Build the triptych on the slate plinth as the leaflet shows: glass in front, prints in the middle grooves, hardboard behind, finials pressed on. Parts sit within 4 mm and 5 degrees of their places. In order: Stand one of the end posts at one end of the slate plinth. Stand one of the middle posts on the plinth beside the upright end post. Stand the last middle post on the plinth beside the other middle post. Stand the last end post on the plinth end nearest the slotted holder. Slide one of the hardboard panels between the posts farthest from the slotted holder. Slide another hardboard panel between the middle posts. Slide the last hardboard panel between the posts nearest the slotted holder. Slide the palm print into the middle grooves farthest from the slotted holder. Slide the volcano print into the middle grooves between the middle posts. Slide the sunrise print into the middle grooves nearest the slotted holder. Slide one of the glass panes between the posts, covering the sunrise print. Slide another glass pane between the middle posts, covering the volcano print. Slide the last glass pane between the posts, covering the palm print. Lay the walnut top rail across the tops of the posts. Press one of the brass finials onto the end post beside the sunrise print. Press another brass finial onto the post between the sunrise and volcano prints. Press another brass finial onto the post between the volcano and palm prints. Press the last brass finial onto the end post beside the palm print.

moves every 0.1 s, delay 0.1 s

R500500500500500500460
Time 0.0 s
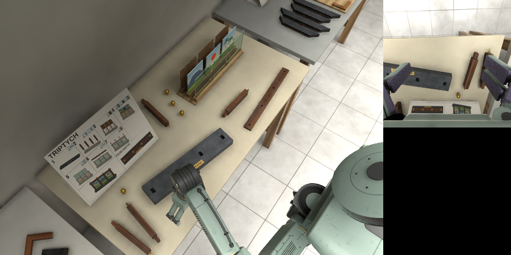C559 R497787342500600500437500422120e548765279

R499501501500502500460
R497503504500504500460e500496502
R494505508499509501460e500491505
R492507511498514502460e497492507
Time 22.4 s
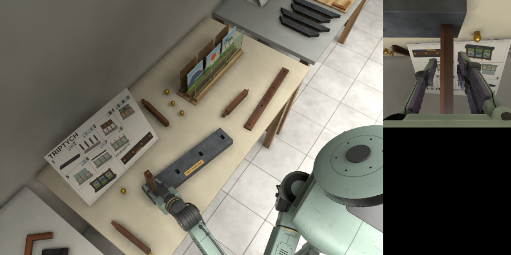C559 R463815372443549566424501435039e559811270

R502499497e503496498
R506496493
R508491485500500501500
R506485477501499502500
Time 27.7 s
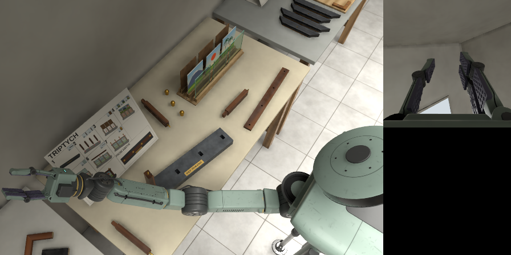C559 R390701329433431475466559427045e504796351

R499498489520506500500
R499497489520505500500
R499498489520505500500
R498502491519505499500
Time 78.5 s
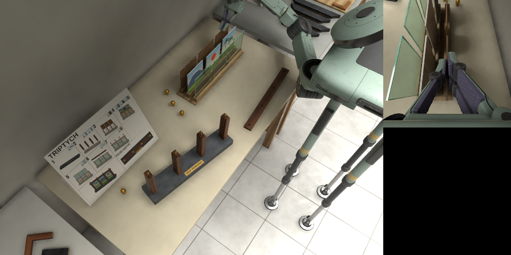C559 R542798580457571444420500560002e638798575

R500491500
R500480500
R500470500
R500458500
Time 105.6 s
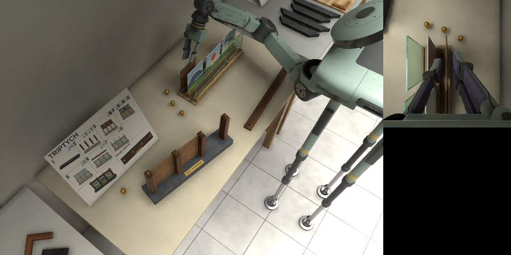C559 R498791522473589464420500561020e589785561

R499517500
R499516499
R500512499
R500506500
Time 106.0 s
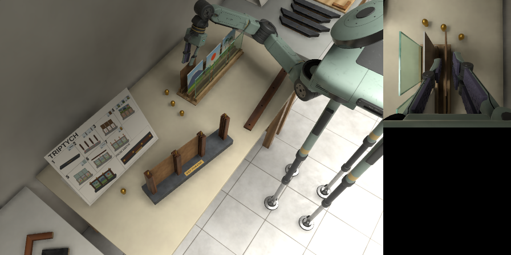C559 R498797522472589464420500560020e590789562

hold
hold
R500500500500500500480
hold
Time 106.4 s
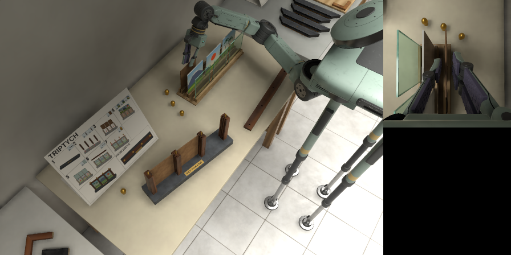C559 R498798522472589464420500561020e590790562

hold
hold
hold
hold
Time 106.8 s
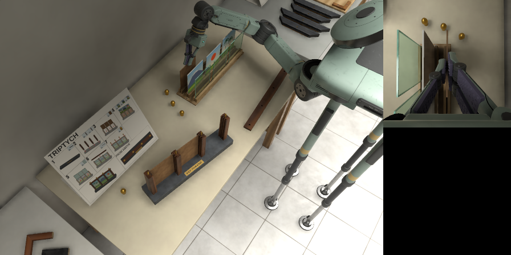C559 R498798522472589464420500561002e590790562

hold
hold
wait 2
R500496500
R500491500
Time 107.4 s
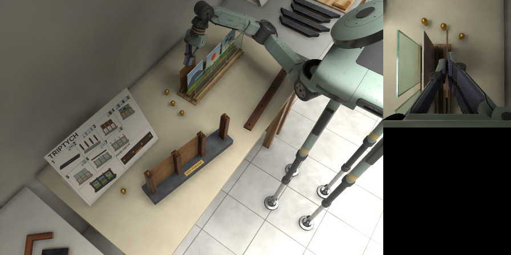C559 R498798522472589464420500561002e590790562

R500480500
R500470500
R501459499e497468492
R500451500e499459489
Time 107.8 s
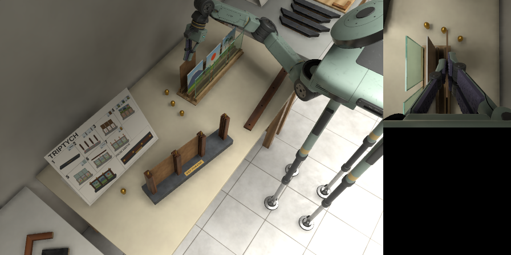C559 R498788522473589464420500560002e589785561

R500446500
R500444500
R500444499
R500446497
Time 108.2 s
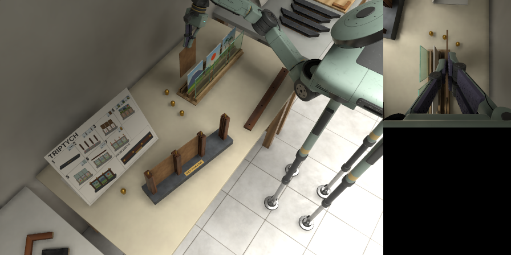C559 R498766522473589464420500560002e587769555

R498454489
R494464479500501501500
R490478465500503501500
R488487454500503501500
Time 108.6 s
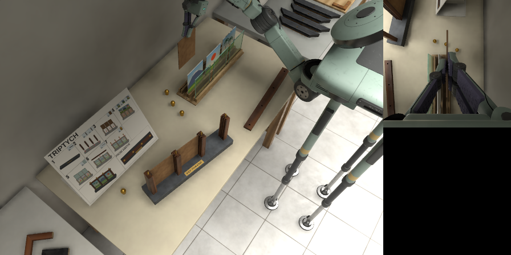C559 R497749516472589464421500561002e582755543

R488492448500503501500e484497481
R489494446499503501500e484498480
R491495444499504501500e486497480
R494495445499504501500
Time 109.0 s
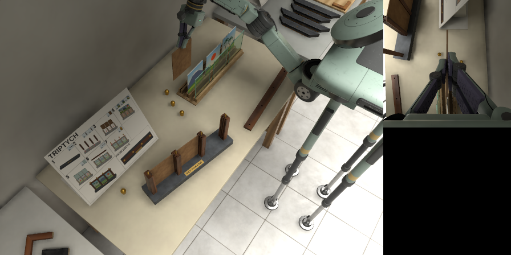C559 R492746495470589465424500565002e576752535

R498494446499503501500
R502495445499503501500
R507496445499503501500
R512496447499503501500
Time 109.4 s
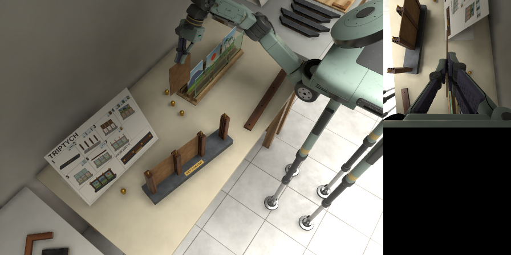C559 R492744472467588466427499568002e572750526

R519497449499503501500e495497488
R525498452499503501500e494500490
R531498456499503501500e492504492
R536498460499503500500e495502493
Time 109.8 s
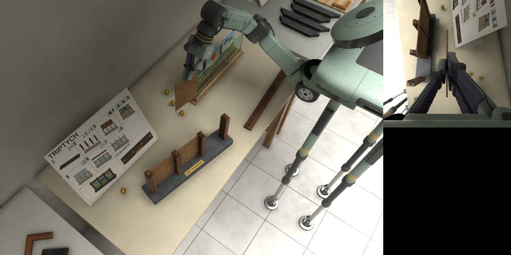C559 R500742451464587467430499572002e570748521

R541498465499503500500e500497497
R544499470499503500500e505493499
R542500475499503500500e506493501
R536504481e500500499
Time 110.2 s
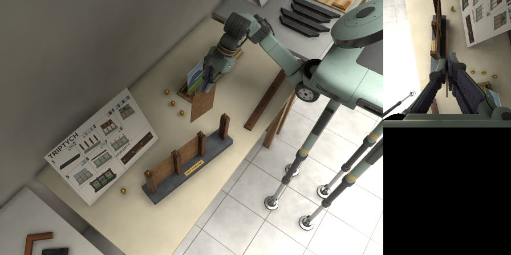C559 R517742437461586468434499575002e570747520

R524508488500501500500e492508498
R512512495e491512500
R504511498
R501508500500500499500
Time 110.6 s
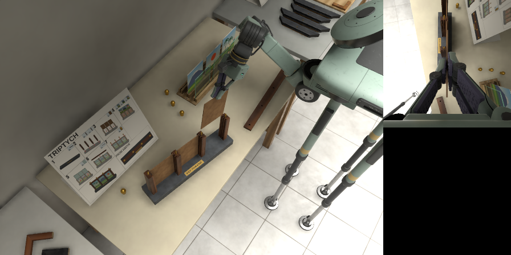C559 R526745433460586468435499576002e568749520

R500504500
hold
hold
hold
R499501500
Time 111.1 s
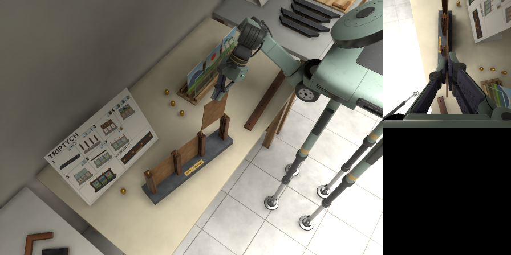C559 R526747433461586468435499576002e568751520

R498503499499500500500
R498505499
R499505499
R500504500
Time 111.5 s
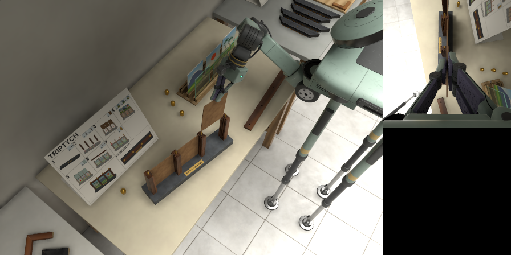C559 R525748433461586467435500576002e567751521

R501503501
R502503502
R502504502
R501506501
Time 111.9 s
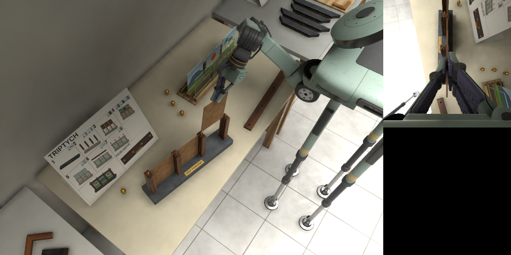C559 R526750433461586467435500576002e567752522

R499506500
R499505499
hold
hold
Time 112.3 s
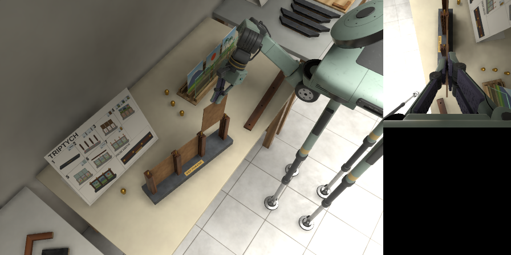C559 R525752433461586467435500576002e567753523

hold
R499506499501500499500
R497513498502500498500
R495524497502500497500
R495532496502500497500
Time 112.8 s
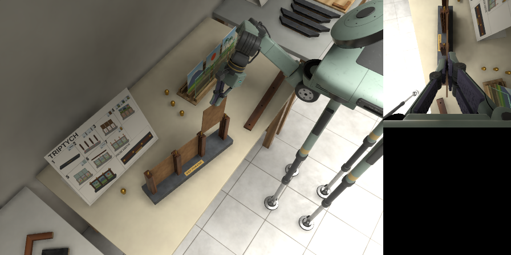C559 R525756432463587469435500576002e566754522

R497539497502500497500e492520507
R499541499e492523509
R500542500
R500541501
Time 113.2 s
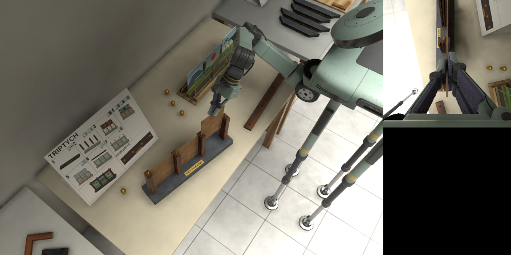C559 R524771431465589471435500576002e563761525

R500539500
R500533500
R501525500
R501518500
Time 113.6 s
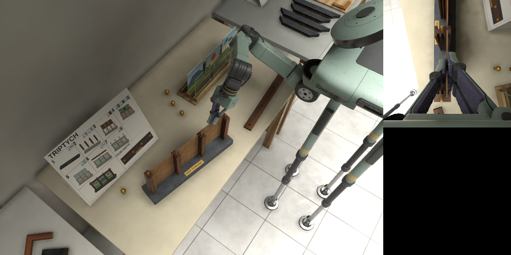C559 R524787431465589471435500576002e562769529

R501510500
R500506500
hold
hold
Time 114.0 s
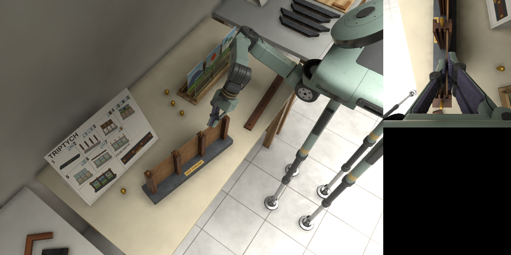C559 R524791431465589471435500576002e562771530

hold
hold
R500501500500500500510
R500501500500500500507
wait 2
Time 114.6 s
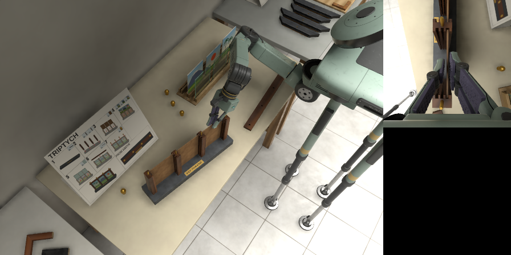C559 R524791431465589471435500576012e562772531

R500496500
R500491500
R500484505
R502479514501499499500
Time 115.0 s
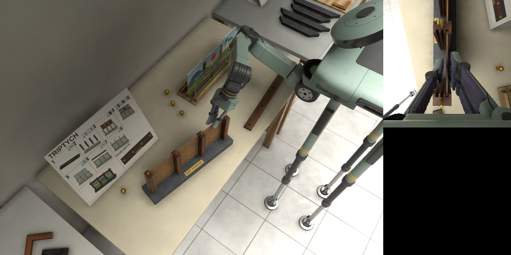C559 R524789431465589471435500576013e562771530

R504479528502498497507e508498511
R506484542502497495500
R506489552502497494500
R507491555502496494500e525503532
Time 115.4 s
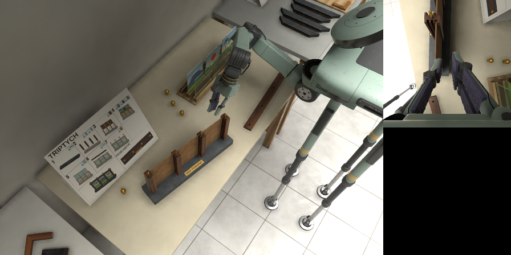C559 R526781444470591471433502574019e566770535

R509492556501496494500e531500534
R510492555499495494500e536499535
R510493556497495495500e540500535
R510494556496495497500e545500534
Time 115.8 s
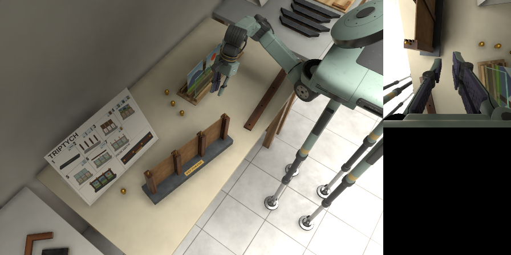C559 R529777467479593469429507570020e578771548

R510495555495496498500e542506530
R511496555494496499500e544507528
R511497555494497501500e542511525
R511499555494498503500e547510523
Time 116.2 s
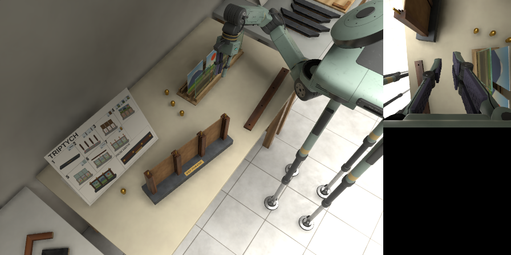C559 R534776489483590461425514565020e596773561

R512500556494498503500e543516520
R512502555494498504500e537519516
R511504555495498505500e541517514
R511506555495499505500e538516511
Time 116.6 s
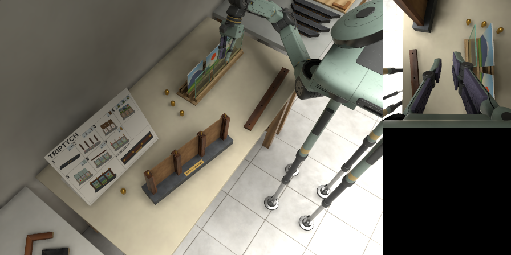C559 R538776512479585452422515561020e613779570

R512506555496499505500e538513508
R512508555496500506500e536513506
R511509554497500507500e531514504
R511511553497500507500e528514503
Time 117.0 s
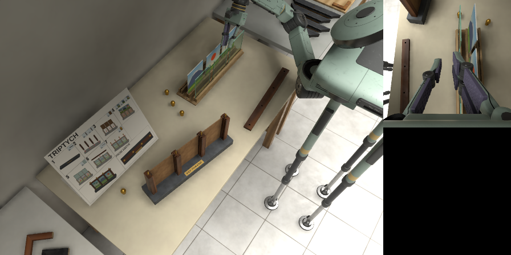C559 R543779535472580447421512560020e629785574

R511513553498500507500e529510501
R511513553498501507500
R511514552498501507500
R510515552499501507500e519508499
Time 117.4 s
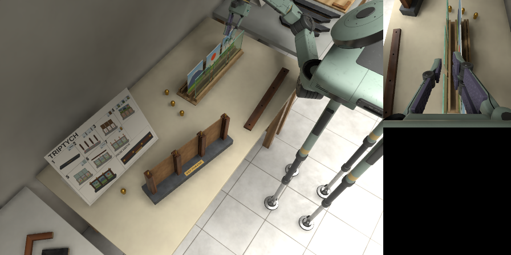C559 R548784557464574444420506560020e640791574

R508514544500501506500e515503499
R506509531500501504500e509502499
R503507518e502503500
R501503507500500501500
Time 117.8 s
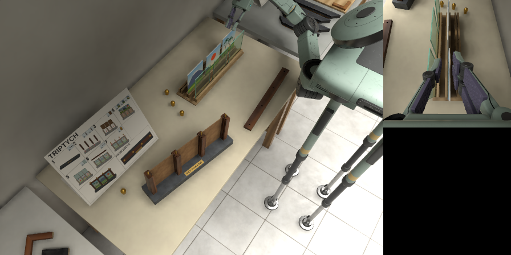C559 R551789573458570443420501560020e645794574

hold
hold
R500500500
R500503500
R500508500
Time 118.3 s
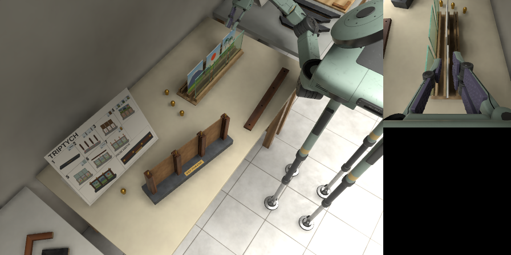C559 R551789574457570443420500560020e645795574

R500514500501501500500
R501520500
R501520500
R500515500
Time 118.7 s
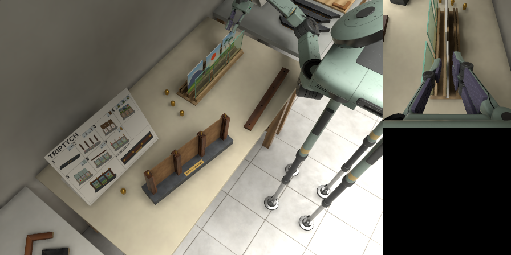C559 R552794574457571444421500561020e647798574

R500508500
hold
hold
R500500500500500499480
